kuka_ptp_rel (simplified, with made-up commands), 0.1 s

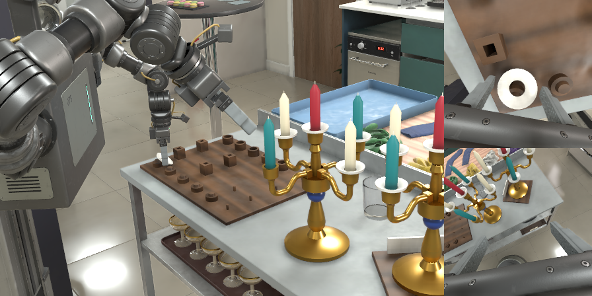R joints 145 55 -105 122 -69 17 144, 497 -277 525, 55 30 -78, 39 -92 -8, 110. L joints 89 102 -125 97 -56 -2 -87, 199 666 41, -2 -3 -100, 16 -99 3, 80. Torso joints 928. Camera 541 -1300 889, -6 92 -39, 100 4 -7

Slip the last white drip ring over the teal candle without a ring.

R: PTP_REL {A1 0.03, A2 -0.05, A3 0.00, A4 -0.10, A5 -0.02, A6 0.06, A7 -0.04}
L: PTP_REL {A1 0.21, A2 -0.02, A3 -0.25, A4 0.03, A5 0.03, A6 -0.06, A7 0.04}
